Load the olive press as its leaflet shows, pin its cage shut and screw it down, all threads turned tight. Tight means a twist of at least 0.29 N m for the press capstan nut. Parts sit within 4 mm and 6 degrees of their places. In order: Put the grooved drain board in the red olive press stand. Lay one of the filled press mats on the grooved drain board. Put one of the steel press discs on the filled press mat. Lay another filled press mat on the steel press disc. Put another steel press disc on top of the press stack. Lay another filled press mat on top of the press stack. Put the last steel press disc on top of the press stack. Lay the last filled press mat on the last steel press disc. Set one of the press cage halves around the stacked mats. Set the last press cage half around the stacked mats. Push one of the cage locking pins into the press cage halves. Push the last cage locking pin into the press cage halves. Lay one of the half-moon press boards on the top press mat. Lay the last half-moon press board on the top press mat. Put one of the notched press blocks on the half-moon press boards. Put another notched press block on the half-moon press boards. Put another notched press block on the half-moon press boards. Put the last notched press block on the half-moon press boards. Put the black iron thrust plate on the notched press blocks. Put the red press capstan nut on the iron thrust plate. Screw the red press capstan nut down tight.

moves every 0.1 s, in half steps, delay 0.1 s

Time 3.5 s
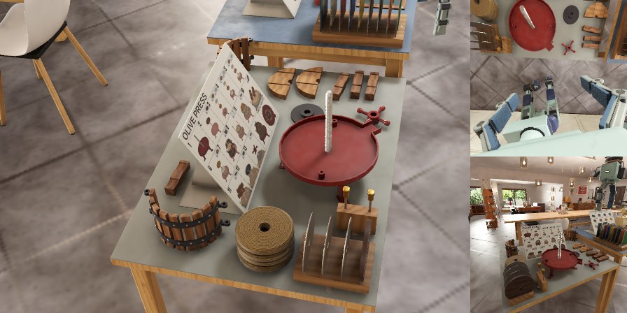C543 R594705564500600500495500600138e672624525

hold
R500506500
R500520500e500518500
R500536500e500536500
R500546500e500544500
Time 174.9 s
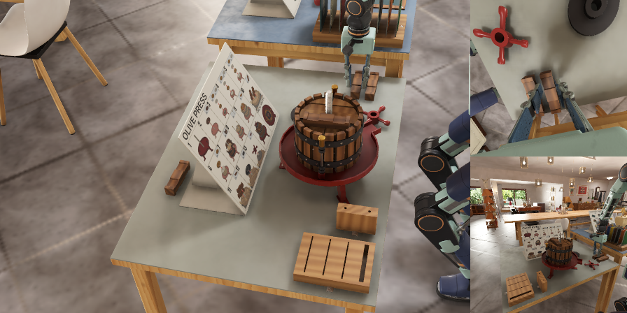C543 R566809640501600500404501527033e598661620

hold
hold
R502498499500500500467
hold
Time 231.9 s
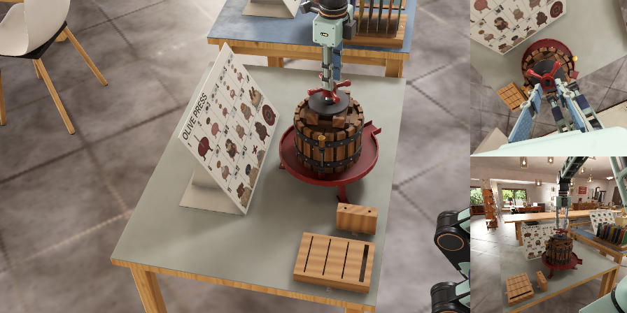C543 R538735552500600500550500587021e614644515

R537502476
R533502481
R518502490
hold
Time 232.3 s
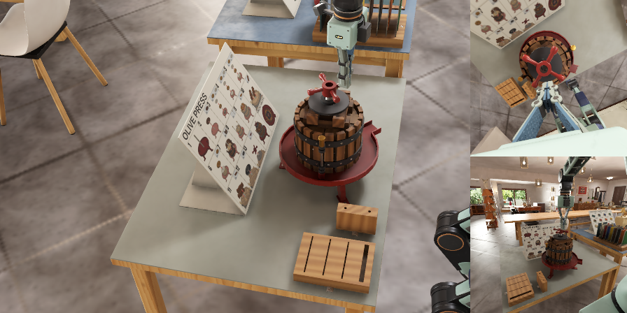C543 R544735548500600500550500587000e622641514

R500500500
hold
hold
hold
R500510500
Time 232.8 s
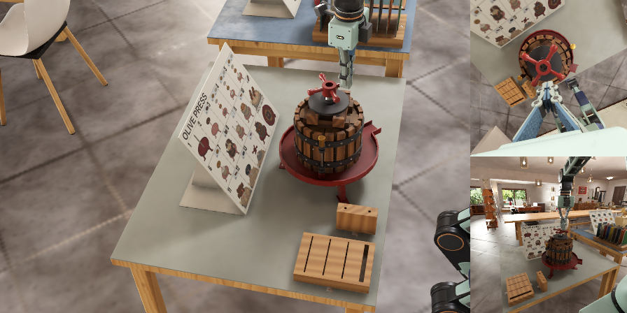C543 R544735548500600500550500587000e621641514

R500522500
R500528500
R499526498
R495518493
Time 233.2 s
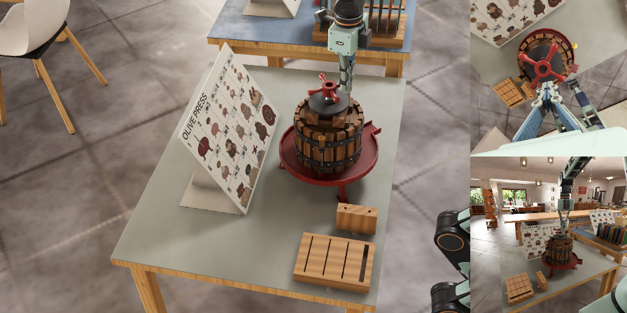C543 R544740548500600500550500587000e620641514

R490510485
R478504479
R467502477
R450500481
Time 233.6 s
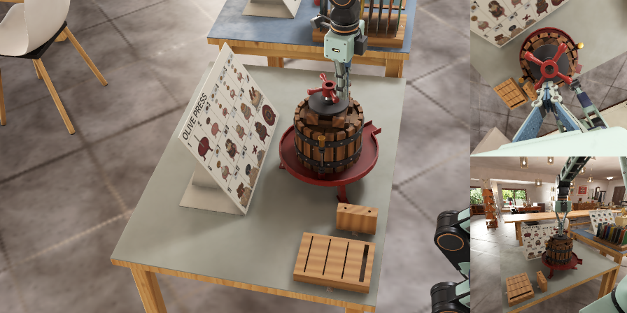C543 R540742545500600500550500586000e617643513

R440500491
R438502509
R443502530
R458500549
